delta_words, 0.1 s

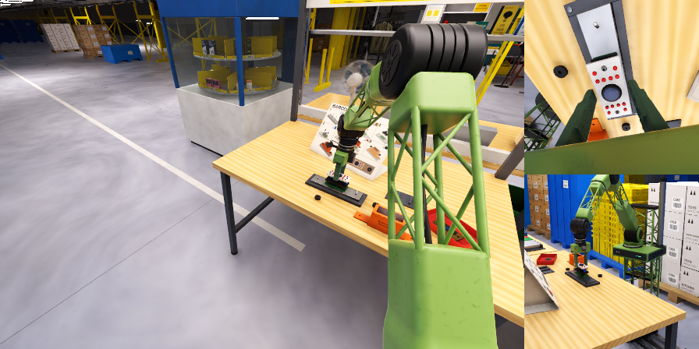R 347 582 807, 0 100 0, 62 0 78, 54. Base. Camera 666, 0 58 82, 100 0 0

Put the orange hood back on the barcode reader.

R up 8 tipaway 0 B500500500
